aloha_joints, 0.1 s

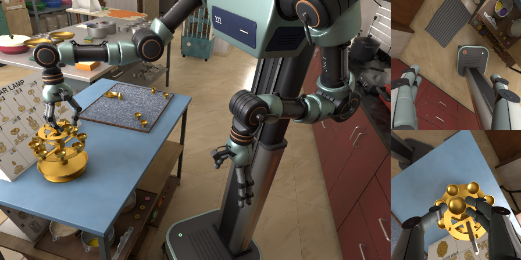R joints 38 1 53 12 -96 -21, 593 -207 1004, -8 18 -98, 93 36 -1, 32, tips 0 -24 146, 12 25 147, -12 25 146. L joints -40 -1 140 -1 -100 89, 204 237 1016, 0 0 -100, -1 -100 0, 126, tips 0 75 145, 12 -74 147, -12 -74 147. Torso joints 940. Base. Camera 571 646 1526, -41 -73 -55, -90 43 10
[-0.706, -0.010, 2.450, -0.009, -1.738, 1.556, 1.00, 0.000, 0.075, 0.145, 0.012, -0.074, 0.147, -0.012, -0.074, 0.147, 0.670, 0.023, 0.927, 0.203, -1.676, -0.368, 0.26, 0.000, -0.024, 0.146, 0.012, 0.025, 0.147, -0.012, 0.025, 0.146, 0.940, 0.000, 0.000, 0.000]

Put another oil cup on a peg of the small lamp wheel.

[-0.708, -0.010, 2.451, -0.009, -1.737, 1.556, 1.00, 0.000, 0.075, 0.145, 0.012, -0.074, 0.147, -0.012, -0.074, 0.147, 0.611, 0.025, 1.116, 0.210, -1.792, -0.309, 0.37, 0.000, -0.033, 0.146, 0.012, 0.032, 0.147, -0.012, 0.032, 0.147, 0.940, 0.000, 0.000, 0.000]
